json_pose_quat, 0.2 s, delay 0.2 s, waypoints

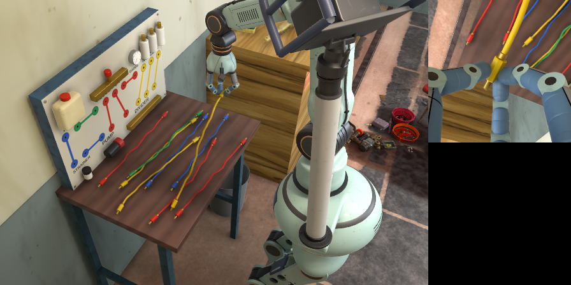R 340 -72 1123, 0 0 -100, 100 -5 0, 5, tips 0 -18 144, 6 4 143, -5 5 142. Base. Camera -132 911 1948, 32 -64 -70, -89 -45 1
{"arm": {"position": [0.340, -0.072, 1.123], "rotation": [0.001, -0.725, -0.689, -0.001], "gripper": 0.005, "thumb": [0.000, -0.018, 0.144], "index": [0.006, 0.004, 0.143], "middle": [-0.005, 0.005, 0.142]}, "base": [0.000, 0.000, 0.000]}

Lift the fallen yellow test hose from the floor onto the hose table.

{"arm": {"position": [0.338, -0.129, 1.059], "rotation": [-0.001, -0.724, -0.690, -0.001], "gripper": 0.006, "thumb": [0.000, -0.002, 0.135], "index": [-0.014, -0.008, 0.127], "middle": [0.013, -0.008, 0.127]}}
